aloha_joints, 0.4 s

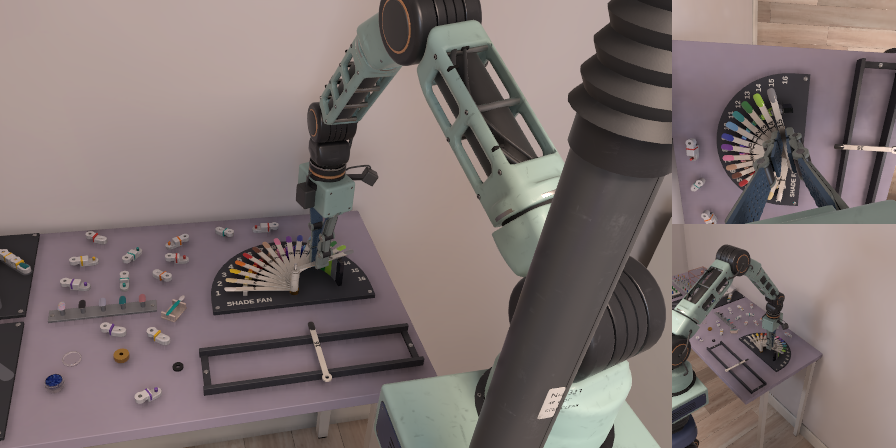R joints -15 55 -6 87 7 39 78, 578 107 862, 0 0 -100, -95 -31 0, 9. Torso joints 438. Base. Camera -345 382 1626, 77 -25 -58, -25 -96 9
[-0.259, 0.953, -0.097, 1.517, 0.128, 0.679, 1.354, 0.06, 0.438, 0.000, 0.000, 0.000]

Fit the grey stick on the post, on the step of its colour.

[-0.259, 0.952, -0.097, 1.517, 0.128, 0.678, 1.354, 0.17, 0.438, 0.000, 0.000, 0.000]
